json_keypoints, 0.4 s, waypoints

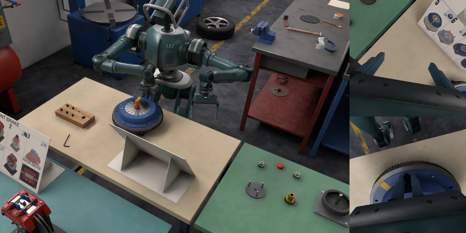R 312 20 83, -1 1 -100, 13 99 1, 17. L 476 414 219, 39 17 -91, 40 -92 0, 110. Base. Camera 1747 733 1277, -72 -27 -63, -39 92 5
{"right": {"points": [312.9, 19.2, 203.2, 309.9, 1.6, 83.1, 314.6, 38.2, 83.3]}, "left": {"points": [429.2, 393.5, 328.0, 501.3, 353.9, 219.2, 449.9, 473.2, 219.2]}, "base": [0.0, 0.0, 0.000]}

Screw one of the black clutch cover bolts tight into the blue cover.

{"right": {"points": [295.5, 12.1, 202.7, 293.4, -4.5, 82.6, 297.8, 30.2, 82.8]}, "left": {"points": [430.4, 394.4, 326.6, 502.5, 354.6, 217.7, 451.0, 474.0, 217.7]}, "base": [0.3, 0.0, 0.001]}
